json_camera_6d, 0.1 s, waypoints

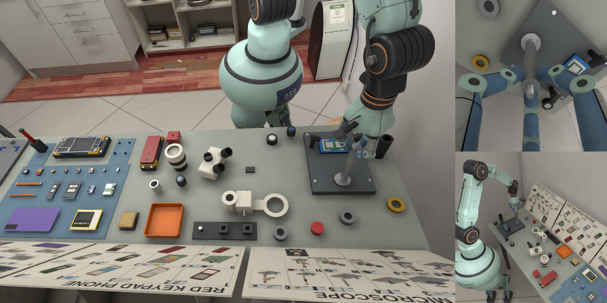R 308 -10 614, 13 60 79, -7 -79 61, 19, tips 0 -18 147, 14 8 148, -16 9 147. Base. Camera 1514, -13 -60 -79
{"arm": {"position": [0.308, -0.010, 0.614], "rotation": [-0.989, 0.137, 0.058, -0.072, -0.785, 0.615], "gripper": 0.019, "thumb": [0.000, -0.018, 0.147], "index": [0.014, 0.008, 0.148], "middle": [-0.016, 0.009, 0.147]}, "base": [0.000, 0.000, 0.000]}

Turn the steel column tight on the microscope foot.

{"arm": {"position": [0.309, -0.009, 0.614], "rotation": [-0.989, 0.137, 0.058, -0.072, -0.785, 0.615], "gripper": 0.000, "thumb": [0.000, 0.003, 0.136], "index": [-0.010, -0.006, 0.130], "middle": [0.007, -0.004, 0.131]}, "base": [0.000, 0.000, 0.000]}
